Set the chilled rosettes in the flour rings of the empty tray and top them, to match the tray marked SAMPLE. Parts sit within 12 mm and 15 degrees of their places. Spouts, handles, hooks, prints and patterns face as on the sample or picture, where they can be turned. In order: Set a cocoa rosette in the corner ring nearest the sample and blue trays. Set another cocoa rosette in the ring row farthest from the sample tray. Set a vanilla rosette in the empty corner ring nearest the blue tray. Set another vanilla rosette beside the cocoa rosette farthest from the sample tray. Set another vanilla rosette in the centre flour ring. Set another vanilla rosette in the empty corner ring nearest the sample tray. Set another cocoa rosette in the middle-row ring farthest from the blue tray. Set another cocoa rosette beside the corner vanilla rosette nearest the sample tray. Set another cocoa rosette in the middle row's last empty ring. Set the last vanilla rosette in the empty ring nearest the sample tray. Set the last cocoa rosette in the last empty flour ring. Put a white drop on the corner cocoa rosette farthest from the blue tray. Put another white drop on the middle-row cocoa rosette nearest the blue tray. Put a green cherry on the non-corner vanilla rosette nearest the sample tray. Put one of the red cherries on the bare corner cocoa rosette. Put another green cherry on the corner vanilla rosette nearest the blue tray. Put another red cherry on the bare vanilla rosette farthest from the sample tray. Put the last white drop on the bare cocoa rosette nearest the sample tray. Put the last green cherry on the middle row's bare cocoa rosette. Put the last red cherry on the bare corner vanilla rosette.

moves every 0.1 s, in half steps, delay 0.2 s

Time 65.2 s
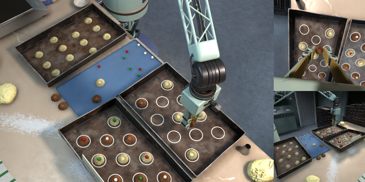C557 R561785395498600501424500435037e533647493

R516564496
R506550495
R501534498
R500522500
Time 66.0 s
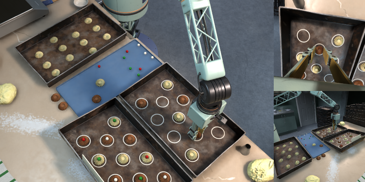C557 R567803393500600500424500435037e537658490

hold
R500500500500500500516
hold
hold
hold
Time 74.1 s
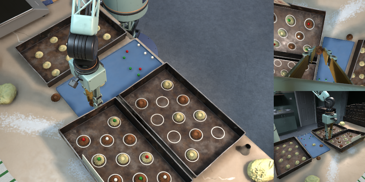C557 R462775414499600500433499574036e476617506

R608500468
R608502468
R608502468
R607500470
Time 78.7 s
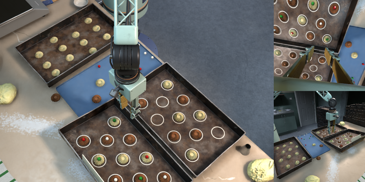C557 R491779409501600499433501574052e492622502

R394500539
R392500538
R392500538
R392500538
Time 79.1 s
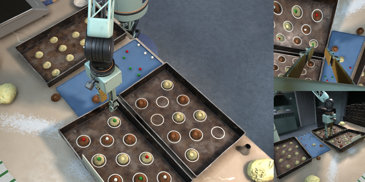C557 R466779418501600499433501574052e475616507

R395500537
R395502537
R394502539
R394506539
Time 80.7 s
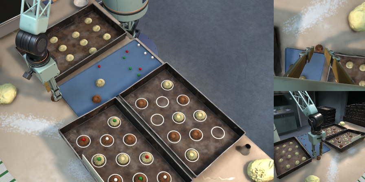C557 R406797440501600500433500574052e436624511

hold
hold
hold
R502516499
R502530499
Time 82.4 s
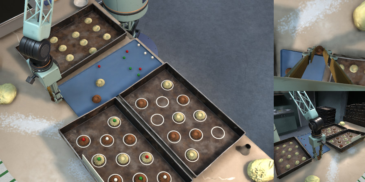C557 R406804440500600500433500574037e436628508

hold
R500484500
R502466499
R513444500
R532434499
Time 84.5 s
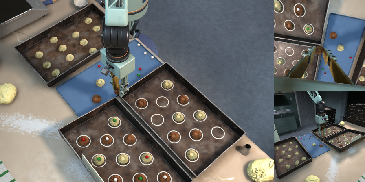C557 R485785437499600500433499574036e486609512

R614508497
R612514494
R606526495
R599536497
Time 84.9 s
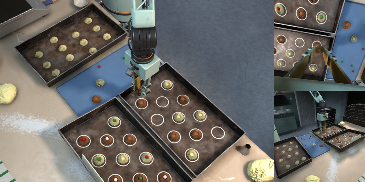C557 R512786436499600500433499574036e504611511

R580548497
R561552498
R536552498
R519546499
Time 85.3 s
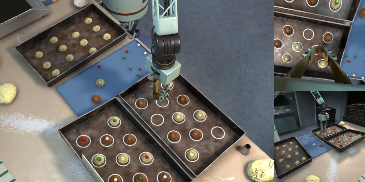C557 R528794436499600501433499574036e514616508

R506534500
R502524501
R500514500
R500508500
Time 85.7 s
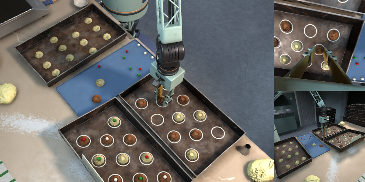C557 R532802435500600501433499574036e518622504

R500504500
hold
hold
R500500500500500500516
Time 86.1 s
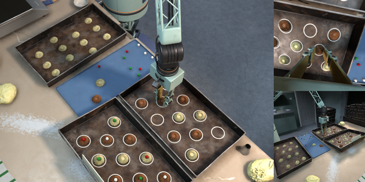C557 R532804436500600500433500574036e518623503

hold
hold
hold
R500498500
R500484500
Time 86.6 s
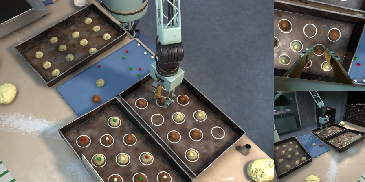C557 R532804436500600500433500574052e518623503

R496466501
R479448506
R456440514
R428444524
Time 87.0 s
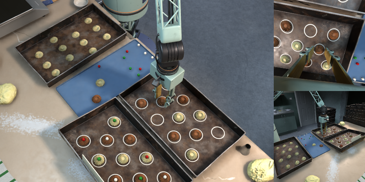C557 R532801436500600500433500574052e517621505

R407458532
R393476535
R389486535
R388494539
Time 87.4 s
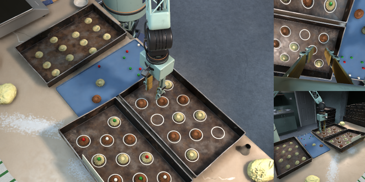C557 R518790440501600499433501574052e508611511

R386496539
R388500537
R388504537
R390508538
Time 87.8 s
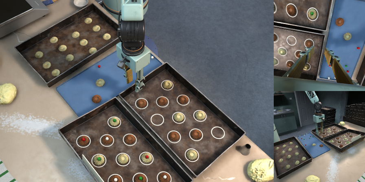C557 R495787448501600499433502574052e493605515

R393510535
R405516532
R417522527
R437528521
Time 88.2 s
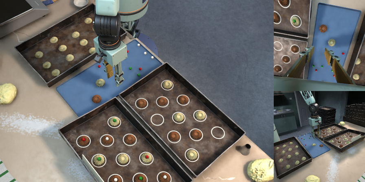C557 R473789455502600499433502574052e478603517

R456528514
R475526507
R488520505
R497516503
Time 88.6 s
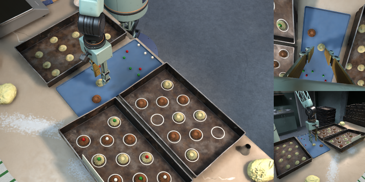C557 R458794460501600500433501574052e467607516

R499508502
R500504500
hold
hold
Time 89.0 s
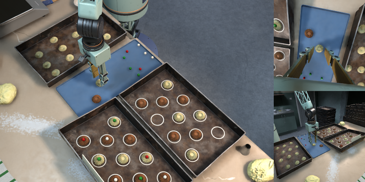C557 R457797461500600500433500574052e467608515

R498516499
R498530499
R498534499
R500524500
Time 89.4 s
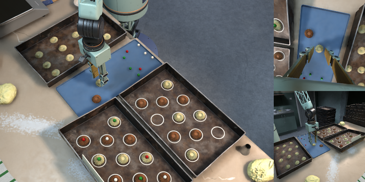C557 R457799461500600500433500574052e467610513

R500512500
hold
hold
R500500500500500500483
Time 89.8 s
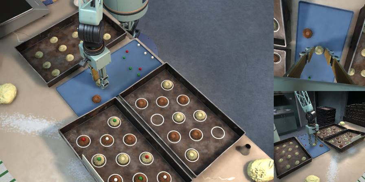C557 R457803461500600500433500574052e467612511

hold
hold
hold
hold
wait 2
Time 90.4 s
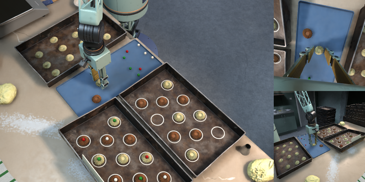C557 R457803461500600500433500574052e467612511

hold
hold
hold
hold
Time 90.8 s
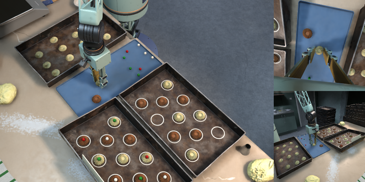C557 R457803461500600500433500574038e467612511

hold
R502484499
R507468496500498500500
R524450484500496500500
R540446470500494500500
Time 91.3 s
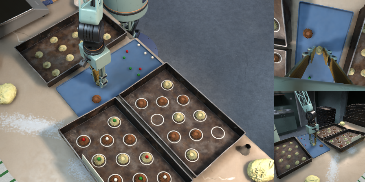C557 R457801460500600500433500574036e467612512

R562450454500490500500
R578460444500486500500
R589476435500486500500
R593486434500486500500
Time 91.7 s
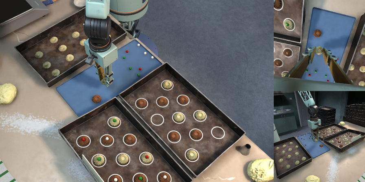C557 R467791454500600500429500570036e473606515

R593492434501484498500
R593498434499484498500
R592500432499484498500
R593504434497486497500
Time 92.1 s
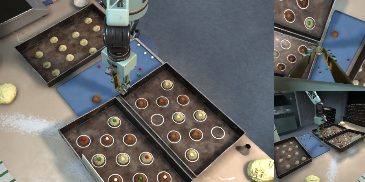C557 R488788438499600501421499561036e489610511

R594508432497486497500
R591512434497486497500
R589520435496486499500
R581528439496486499500
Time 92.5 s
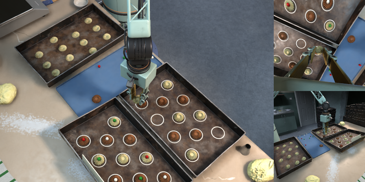C557 R507789424499600502415499553036e501619505

R569538450497488497500
R553546462497490497500
R535548473497494497500
R522542484
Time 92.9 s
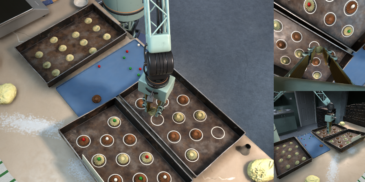C557 R522796414499600502411498545036e510630498

R509532492497498497500
R502522499
R500514500
R498510499
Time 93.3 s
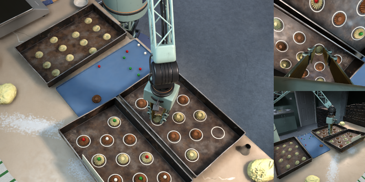C557 R525802412500600501410499543036e512636495

hold
hold
R500502500500500500516
hold
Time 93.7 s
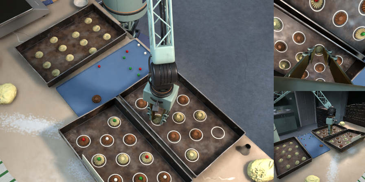C557 R525804411500600500410500543036e512636494

hold
hold
R499498502
R499484502
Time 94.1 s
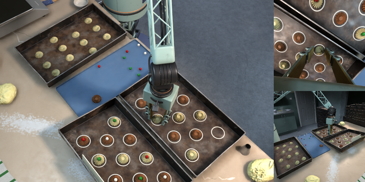C557 R525804411500600500410500543053e512636494

R498468501
R488446505500498500500
R474432509500496500500
R449428518500494500500
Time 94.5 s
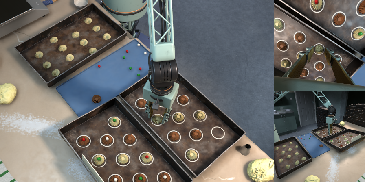C557 R525800412500600500410500543053e512634496

R425438527500490500500
R406462534502488501500
R397478536502486501500
R395494537504486501500
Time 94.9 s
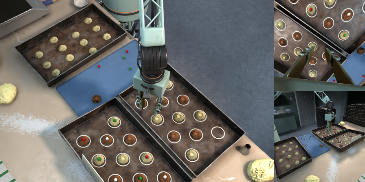C557 R510785417500600499407501537053e502620504

R394498539504484501500
R394498539501484502500
R392500538501486502500
R394502539501486502500
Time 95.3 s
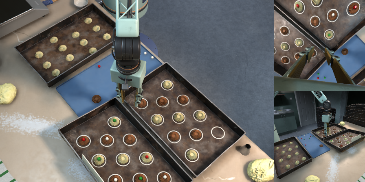C557 R491785424501600499404501527053e492616506

R395502537503486503500
R399498536503486503500
R404502534501486502500
R425522527501490502500
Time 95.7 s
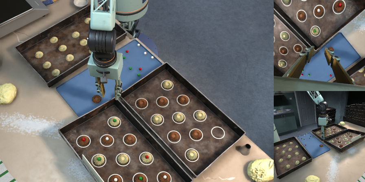C557 R469785432501600499402501517053e479612510

R448542520501494502500
R474552511
R488546505501498502500
R498532501
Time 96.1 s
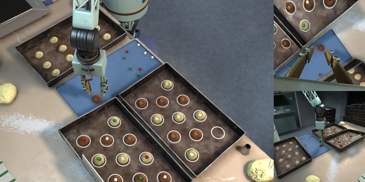C557 R455790437501600500401501511053e468612511

R500524500
R500512500
R500506500
R500504500
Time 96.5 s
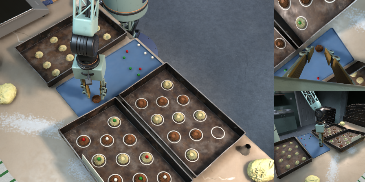C557 R454796437500600500401500510053e467617507

hold
hold
R500516500
R502530501
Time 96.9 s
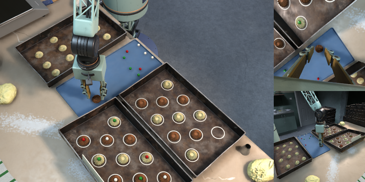C557 R454797437500600500401500510053e467618507

R502534501
R502524501
R500510500
hold
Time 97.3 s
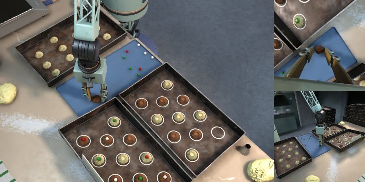C557 R455803438500600500401500510053e467621504

hold
R500500500500500500482
hold
hold
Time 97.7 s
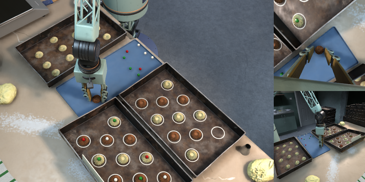C557 R455803438500600500401500510053e467622504

hold
hold
hold
hold
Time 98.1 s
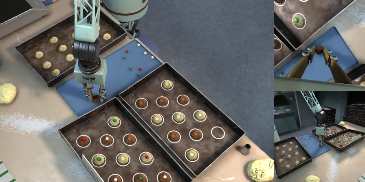C557 R455803437500600500401500510037e467622504

hold
R500484500
R500466500
R504440499
R511426497
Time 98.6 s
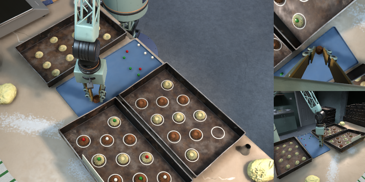C557 R455802437500600500401500510036e467620505

R535426490500502500500
R560436481502506501500
R588466472502508501500
R604488469502508501500
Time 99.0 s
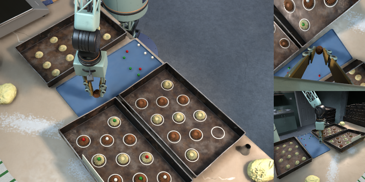C557 R459787436500600499401500511036e472611511

R610502469500508500500
R610502467501508498500
R610500467499508498500
R609500466499508498500
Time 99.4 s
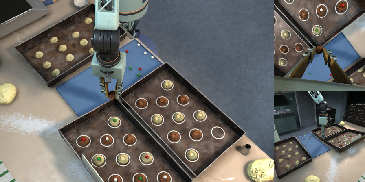C557 R477784431499600500401499517036e483612510

R608502468499508498500
R608502468499508498500
R610502467499508498500
R610498467499508498500
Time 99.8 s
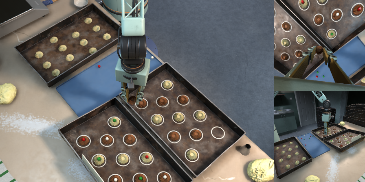C557 R500784424499600501403499523036e497616506

R610500467499510498500
R609502466499510498500
R609502466499508498500
R608502468499508498500
